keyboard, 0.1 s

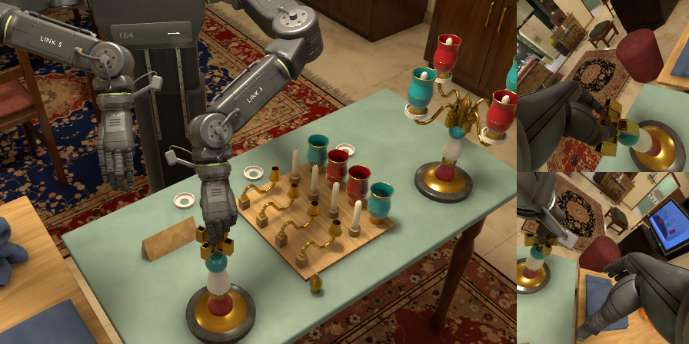R -251 722 818, 0 100 0, 9 0 -100, 81, tips 13 -10 103, 18 89 104, 3 90 105, -11 90 102, -24 88 86. L -93 824 736, -2 100 -2, -18 1 98, 8, tips 15 -25 104, 13 -54 105, 5 -38 53, -9 -36 47, -18 -35 42. Base. Camera 1090, 0 67 74, 100 1 0

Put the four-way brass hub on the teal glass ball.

L> f5 s1 x8 thumb -1 12 5 index -1 -12 6
